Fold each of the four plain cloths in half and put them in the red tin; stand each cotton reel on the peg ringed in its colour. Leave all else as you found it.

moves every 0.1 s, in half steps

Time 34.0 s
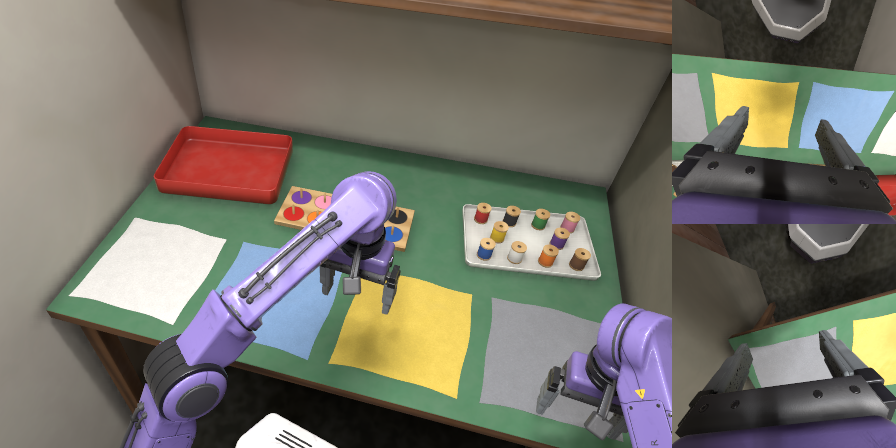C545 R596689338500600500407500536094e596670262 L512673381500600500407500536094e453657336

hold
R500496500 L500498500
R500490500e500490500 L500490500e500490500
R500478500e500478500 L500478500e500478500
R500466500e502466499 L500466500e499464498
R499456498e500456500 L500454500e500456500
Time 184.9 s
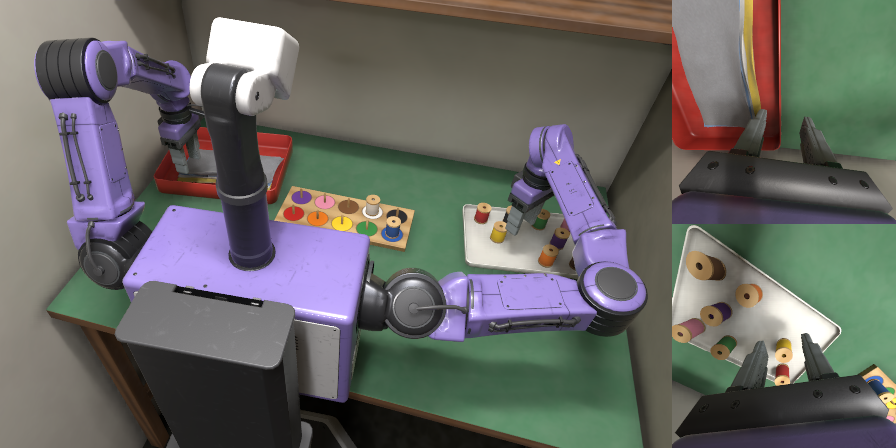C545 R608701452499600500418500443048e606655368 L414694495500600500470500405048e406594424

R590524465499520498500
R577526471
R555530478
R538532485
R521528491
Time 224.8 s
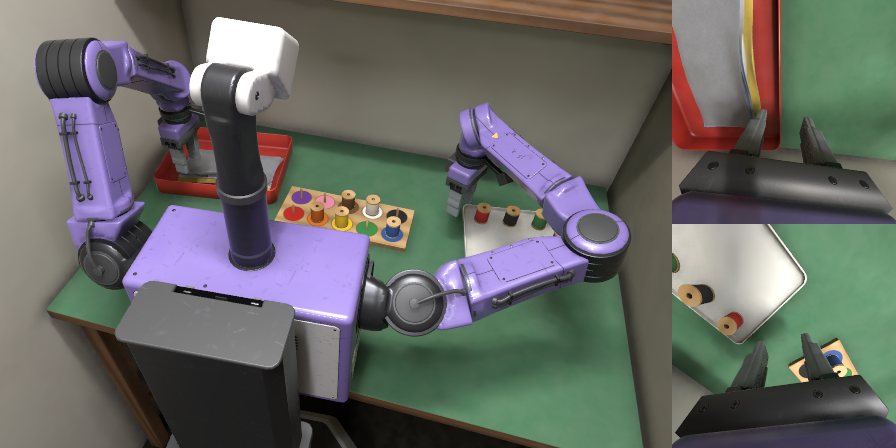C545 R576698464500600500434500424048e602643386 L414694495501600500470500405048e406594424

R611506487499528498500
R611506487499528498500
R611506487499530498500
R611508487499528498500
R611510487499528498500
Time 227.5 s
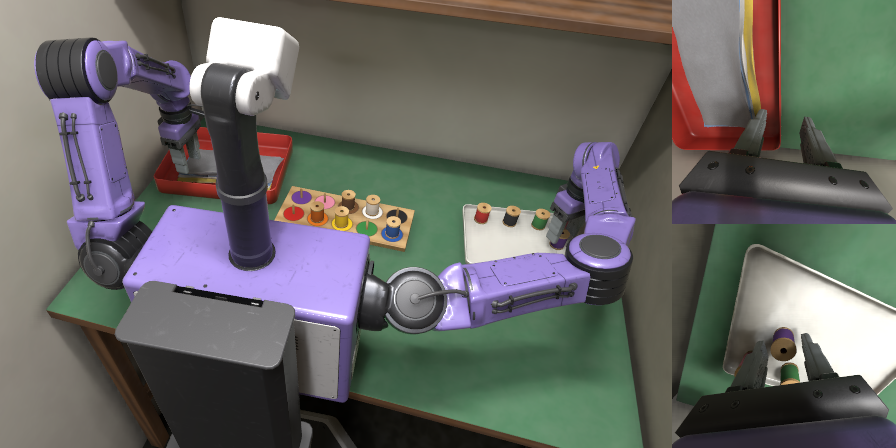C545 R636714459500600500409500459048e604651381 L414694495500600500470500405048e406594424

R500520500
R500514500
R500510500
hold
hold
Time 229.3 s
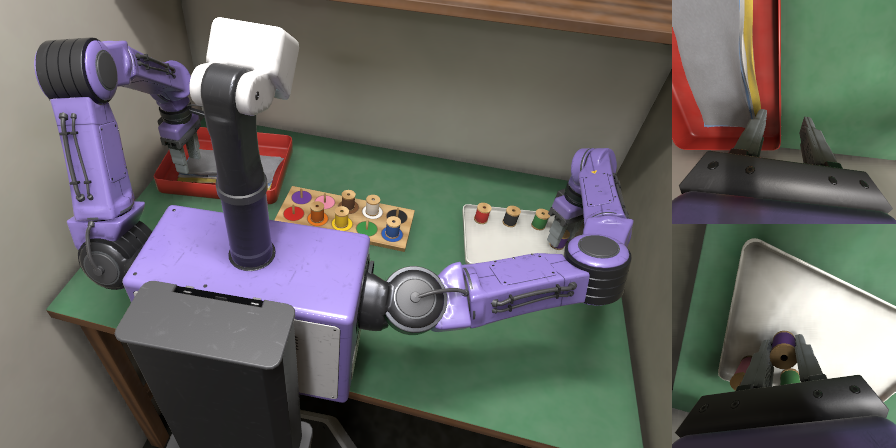C545 R636717459500600500409500458032e604652381 L414694495500600500470500405048e406594424

R500470500
R497458499
R491442501
R479434504
R454434511
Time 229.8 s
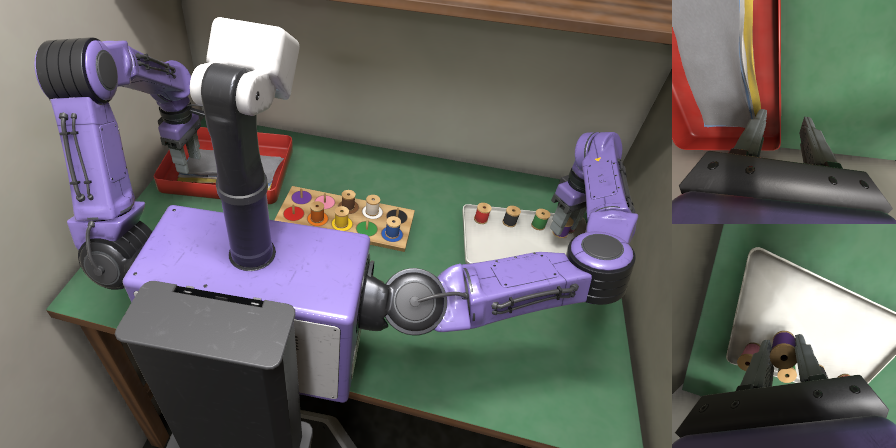C545 R634706459500600500409500458032e604650380 L414694495500600500470500405048e406594424

R433440518
R412454522500496500500
R401464524500490500500
R397476525500484500500
R395482526500480500500
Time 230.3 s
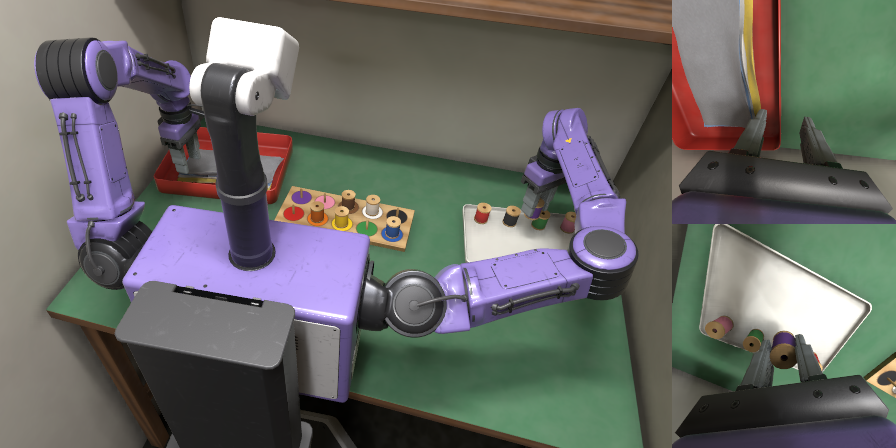C545 R614697464501600500412501452032e604647380 L414694495500600500470500405048e406594424

R395488526499478503500
R395490526499478503500
R395492526499478503500
R395494526500478500500
R393494527500478500500
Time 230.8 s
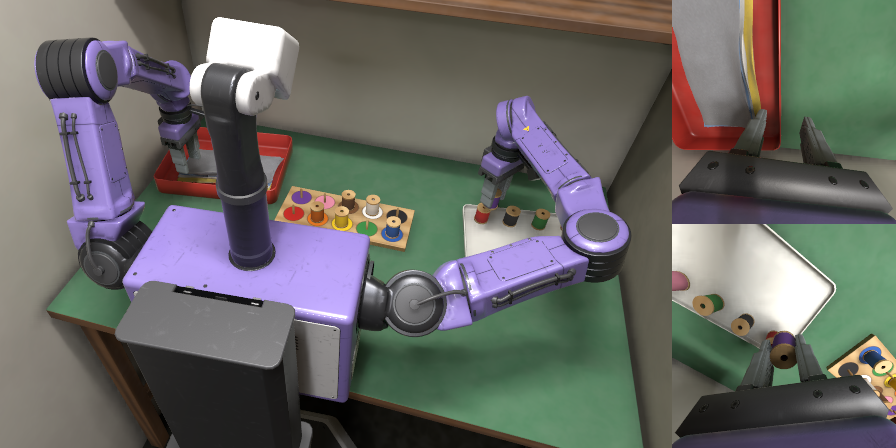C545 R591695469501600500421501438032e602643385 L414694495500600500470500405048e406594424

R393494527501478502500e487488539
R395496526501478502500
R395498526501478502500
R395500526501478502500
R393500527501478502500
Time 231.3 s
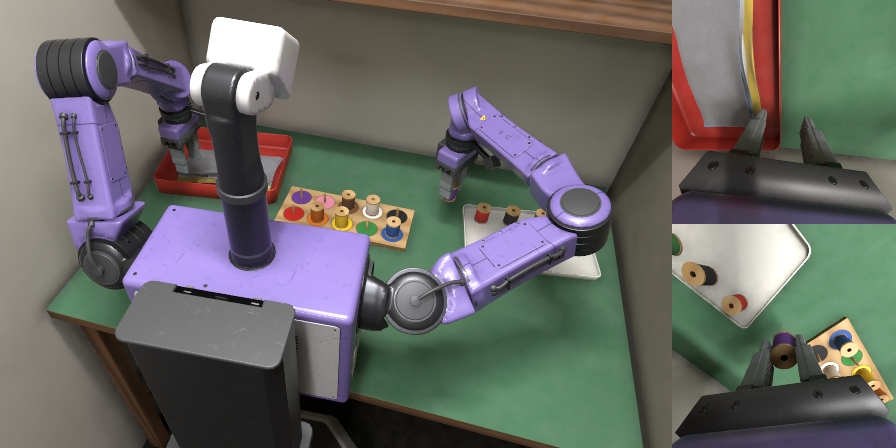C545 R567695475501600500433500426032e598639396 L414694495500600500470500405048e406594424

R393500527501478502500
R393500527500478500500
R396500527500476500500
R395502526501478502500
R396502527501478502500
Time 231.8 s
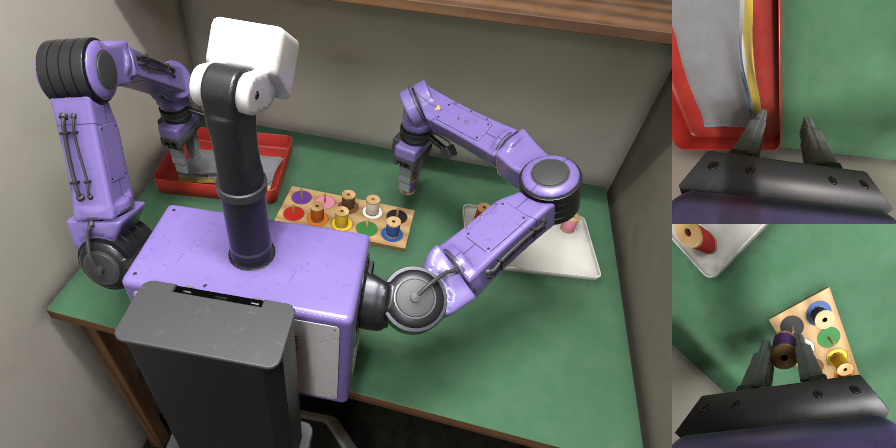C545 R543695481501600500447501415032e590635409 L414694495500600500470500405048e406594424

R393502527501478502500
R394502528501478502500
R393504527501478502500
R396504527501478502500
R396506527500478500500
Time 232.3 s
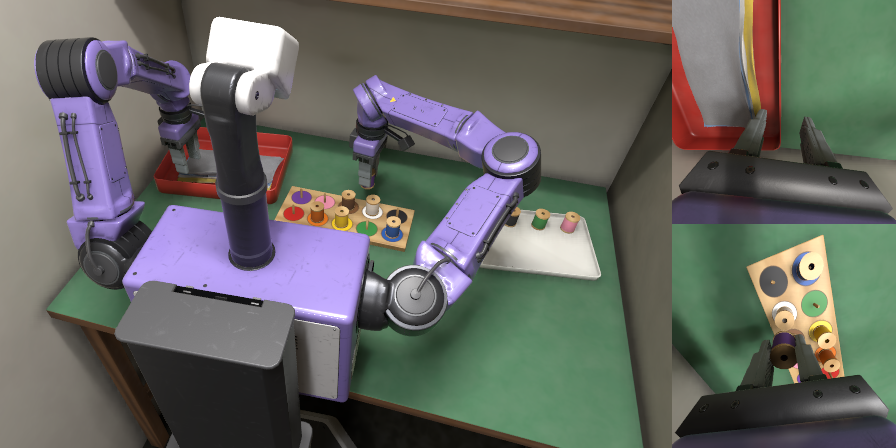C545 R520696486500600500462500408032e577634422 L414694495500600500470500405048e406594424

R396506527500478500500
R393508527501478502500
R393508527501484502500
R396510527
R405514526
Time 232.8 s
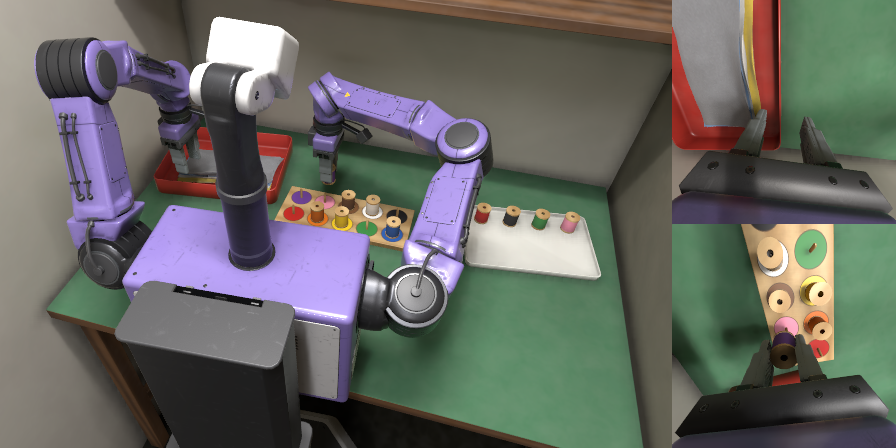C545 R497698492500600499474499404032e559635434 L414694495500600500470500405048e406594424

R414516523
R428518518
R442522517
R458526513
R474528508
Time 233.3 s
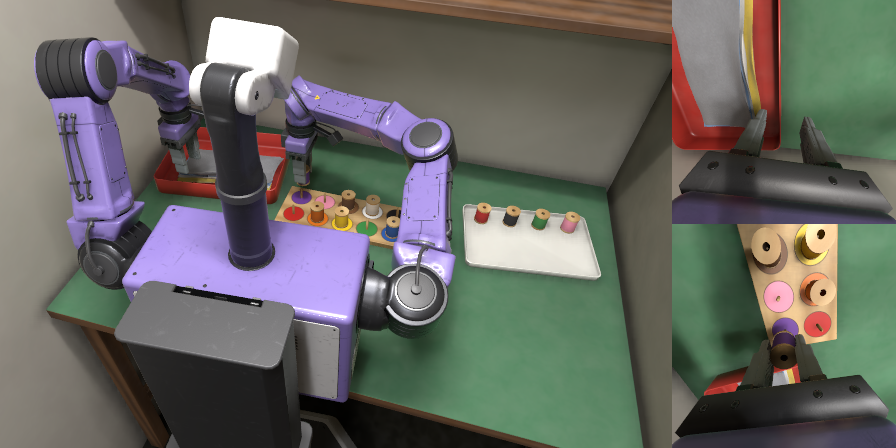C545 R482703495500600500473500404032e545639439 L414694495500600500470500405048e406594424

R489524505
R497518502
hold
hold
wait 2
R501504497
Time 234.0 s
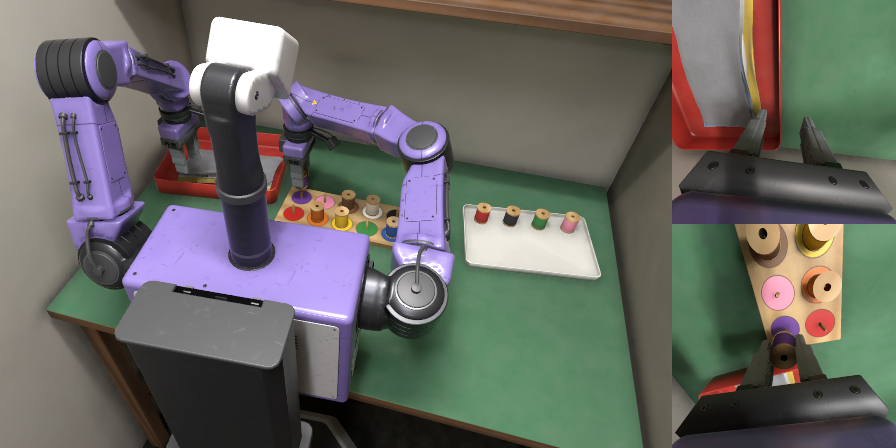C545 R481706495500600500473500404032e544641440 L414694495500600500470500405048e406594424

R501508494
R501510494
R501510497
R500510500
R500510500
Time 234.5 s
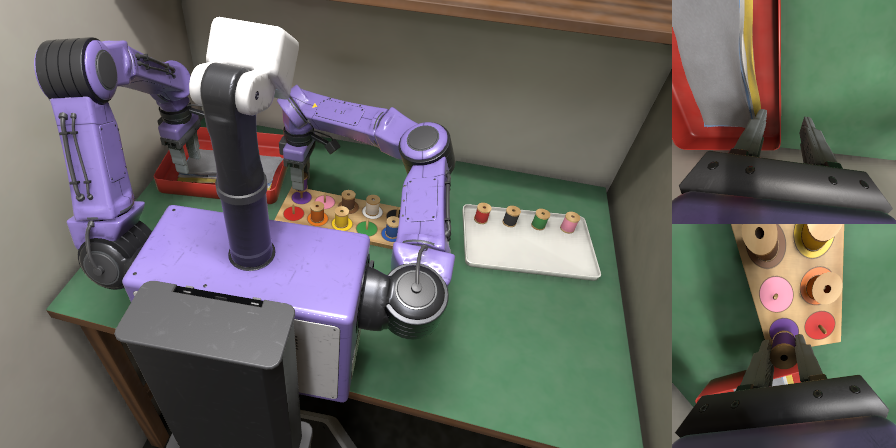C545 R482708495500600500473500404032e544642440 L414694495500600500470500405048e406594424

R500512500
R500512500
R500514500
R500512500
R500512500
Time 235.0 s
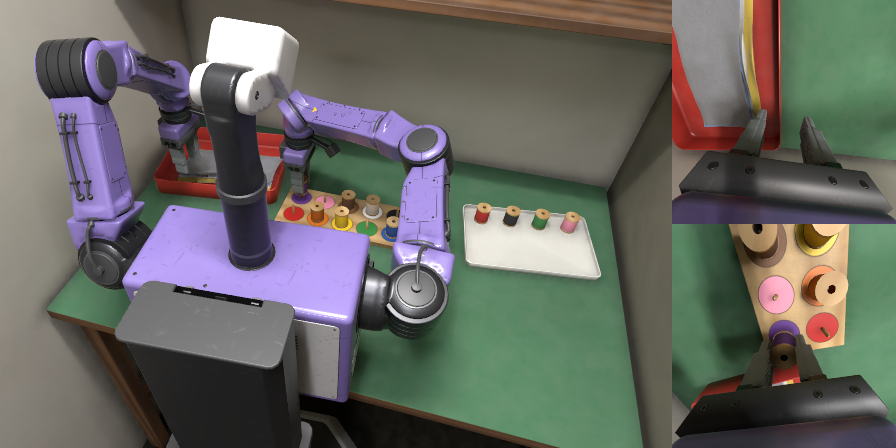C545 R482710495500600500473500404032e544643441 L414694495500600500470500405048e406594424

R500512500
R500512500
R500512500
R500512500
R500514500
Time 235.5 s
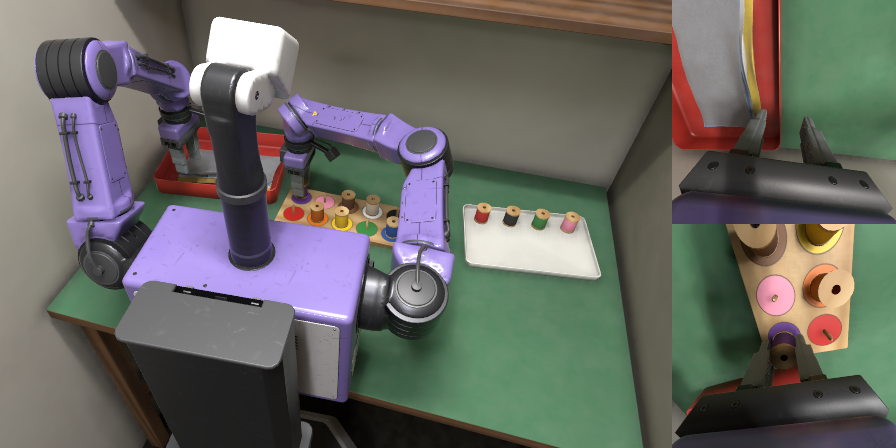C545 R482713495500600500473500404032e544644441 L414694495500600500470500405048e406594424

R500512500
R500508500
R500506500
hold
R502504499
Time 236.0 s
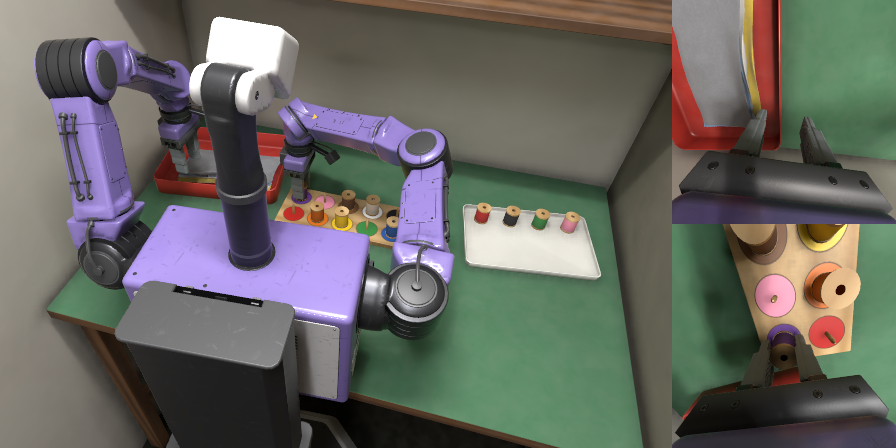C545 R482715495500600500473500404032e544646441 L414694495500600500470500405048e406594424

R502504499
hold
R500500500
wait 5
R500500500500500500511
hold
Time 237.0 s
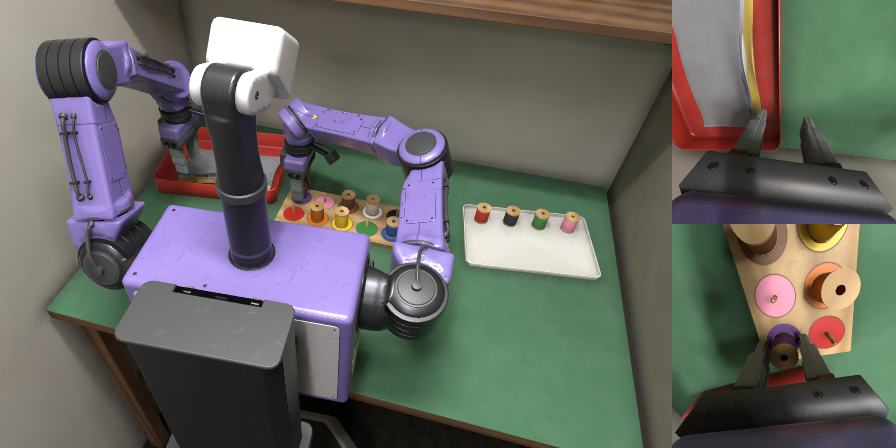C545 R482715495500600500473500404043e544646441 L414694495500600500470500405048e406594424

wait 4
R502492499
R502484499
R502468499
R503456498
R517444496
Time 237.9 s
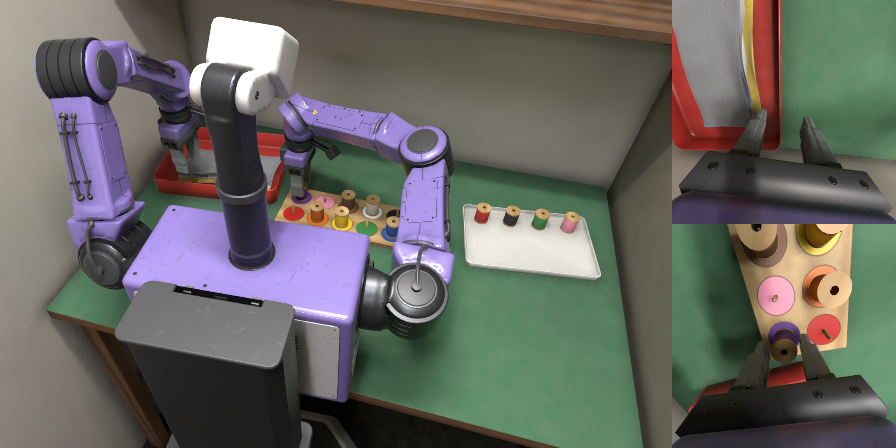C545 R482711495500600500473500404043e545643440 L414694495500600500470500405048e406594424

R534440494
R564446492
R587456486
R604470484500502500500
R611478483500504500505
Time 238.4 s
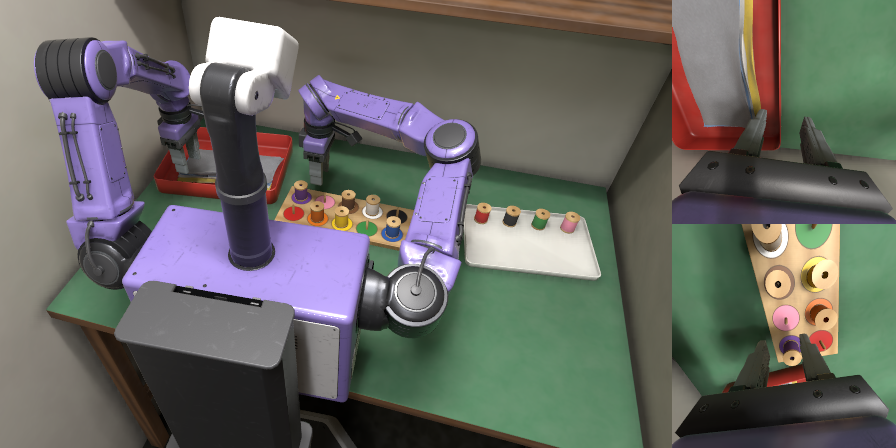C545 R496700493500600501473501404043e557637435 L414694495501600500470500405048e406594424

R613486483500508500500
R613490483499508498500
R613496483499510498500
R613498483499510498500
R613500483497510499500
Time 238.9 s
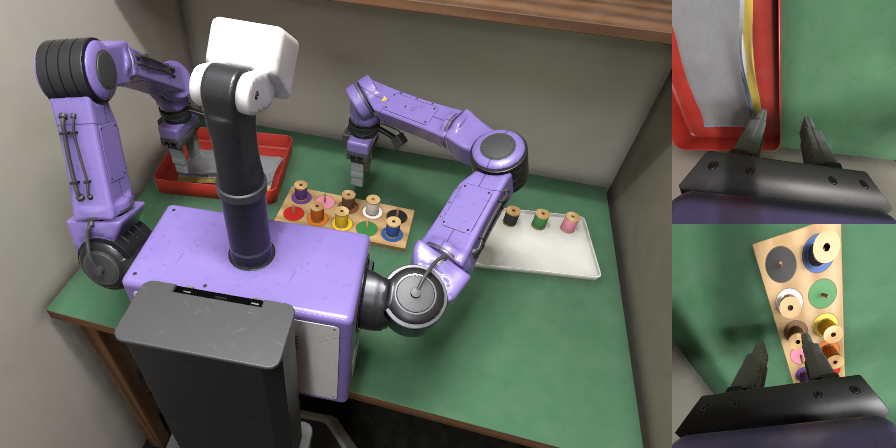C545 R521698490500600501467501406048e575635425 L414694495501600500470500405048e406594424

R613500483499510498500
R612502484499510498500
R612504484500510500500
R612504484500510500500
R612506482500508500500
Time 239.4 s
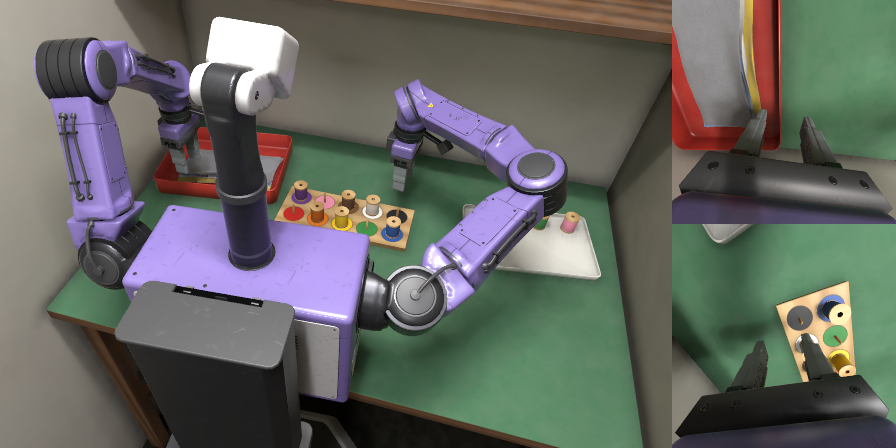C545 R546698486499600501460501408048e587637413 L414694495501600500470500405048e406594424

R613508483499508498500
R612508482499510498500
R612510484499510498500
R610512485500510500500
R610516485500510500500
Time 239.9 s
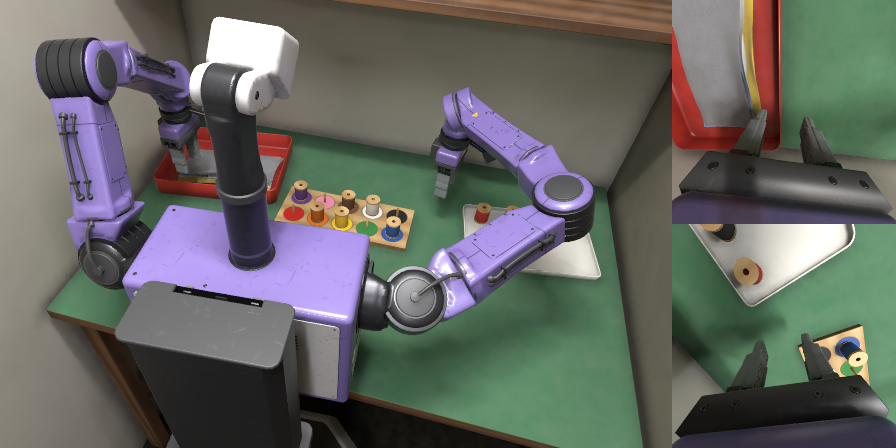C545 R571700483500600501454500411048e595640402 L414694495501600500470500405048e406594424

R609520484500510500500
R599524483499506498500
R585526487
R563528490
R543530496
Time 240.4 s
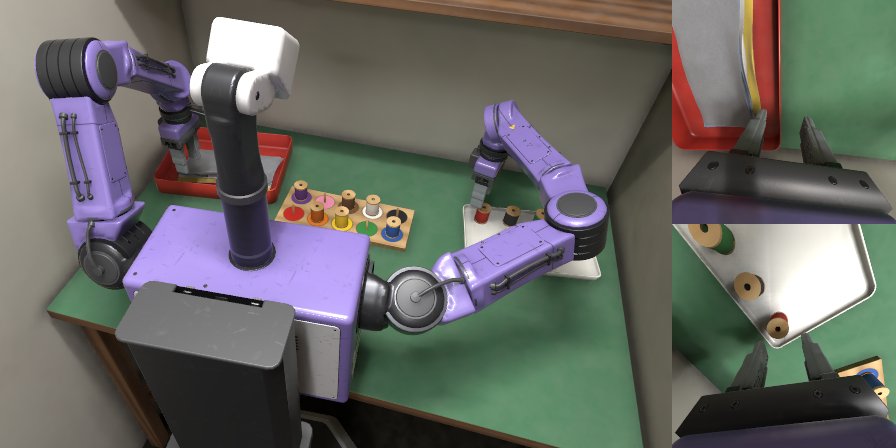C545 R591705480500600500450500413048e599643397 L414694495500600500470500405048e406594424

R522526497
R511520498
R502512499
hold
hold
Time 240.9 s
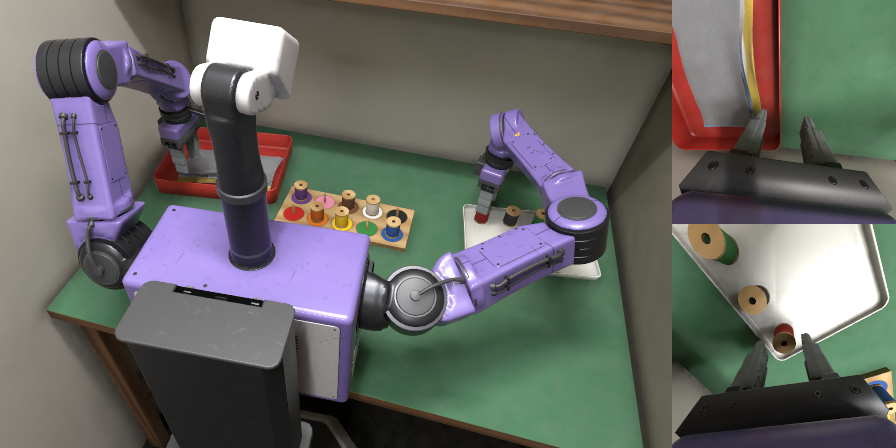C545 R594710480500600500450500413048e599645396 L414694495500600500470500405048e406594424

hold
R500502500
R500508500
R500516500
R500524500
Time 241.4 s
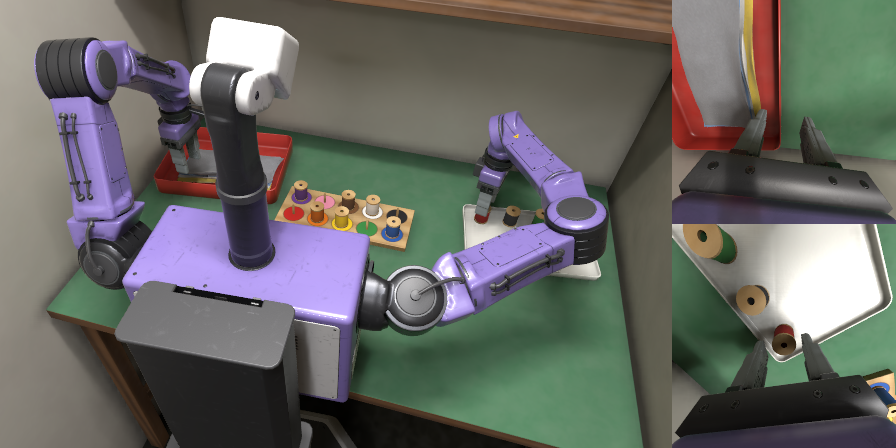C545 R594711480500600500450500413048e599645396 L414694495500600500470500405048e406594424

R500528500
R499528498
R499524498
R500520500500502500500
R500514500
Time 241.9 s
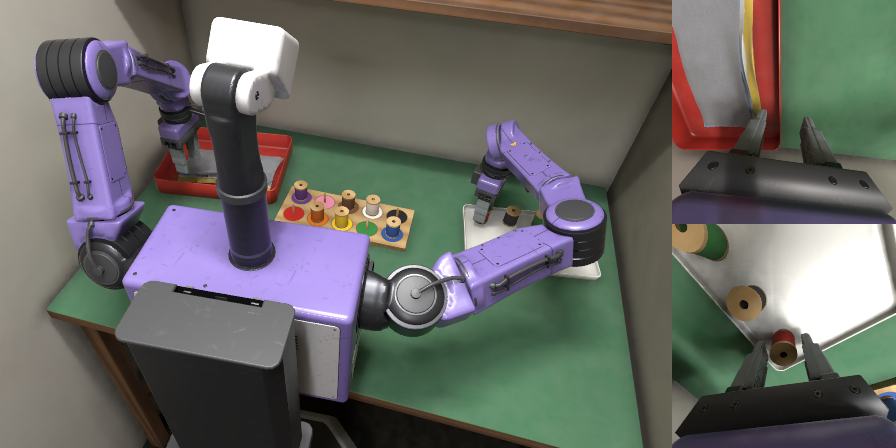C545 R594717479500600500449500414048e600647397 L414694495500600500470500405048e406594424

R500510500
hold
hold
hold
R500498500500500500492
hold
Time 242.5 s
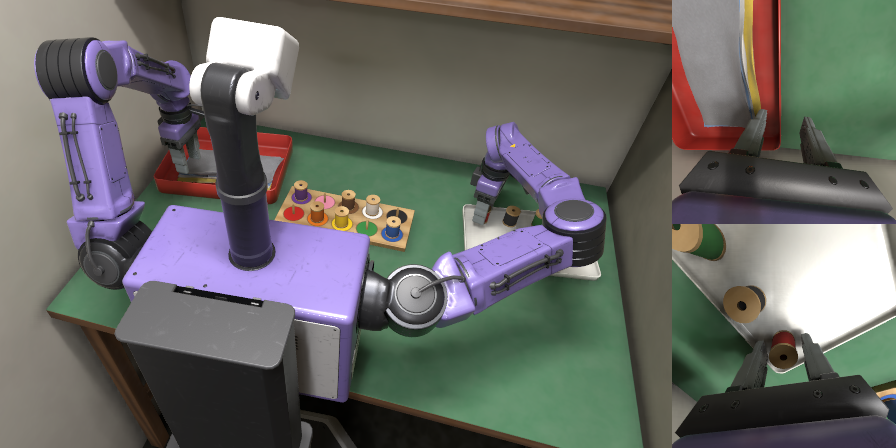C545 R594718479500600500449500414047e600647397 L414694495500600500470500405048e406594424

hold
R500500500
R500500500500500500482
hold
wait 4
R500494500
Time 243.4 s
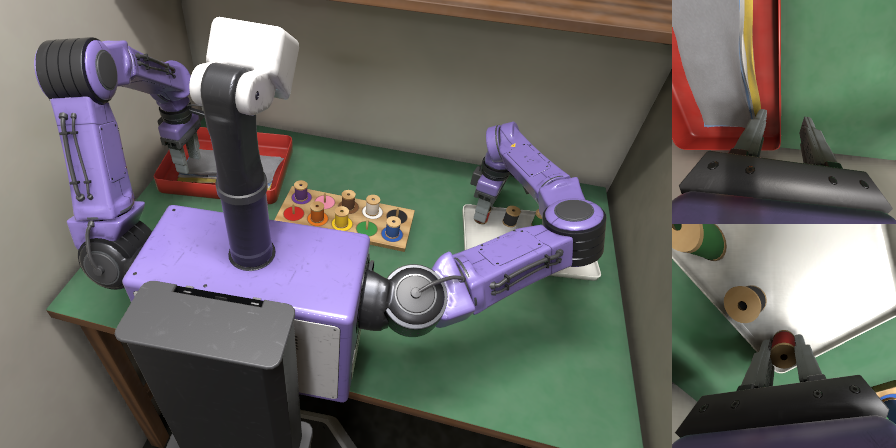C545 R594718480500600500449500414031e600647397 L414694495500600500470500405048e406594424

R500484500
R500470500
R497458499
R493444500
R484432501
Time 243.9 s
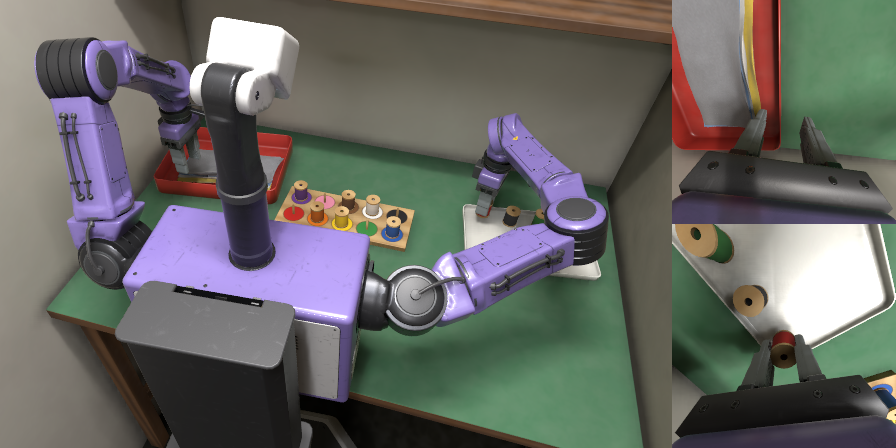C545 R594711480500600500449500414031e599645396 L414694495500600500470500405048e406594424

R460430500500498500500
R435436499
R412450500500496500500
R403462501498494501500
R396474501498492501500
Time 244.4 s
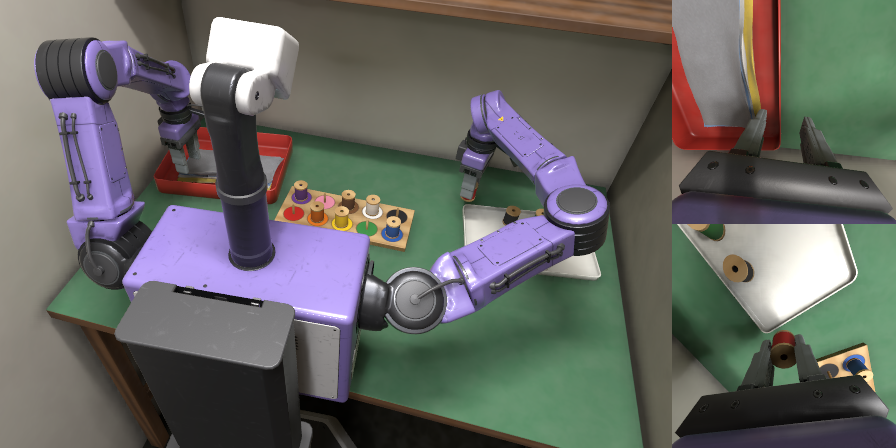C545 R580698480500600501451501413031e597640397 L414694495500600500470500405048e406594424

R396482501498490501500
R393488501500490500500
R393490501500492500500
R392494499500492500500
R393494501501492502500
